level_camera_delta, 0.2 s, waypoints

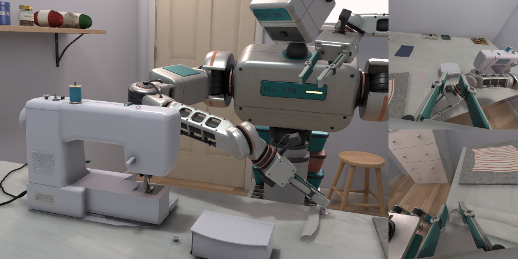R 346 405 957, 82 57 4, 4 0 -100, 32. L 299 92 969, -57 52 -64, -77 -5 64, 34. Camera 452, 1 24 97, 100 -4 0

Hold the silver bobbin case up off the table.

R504509501 L500500500
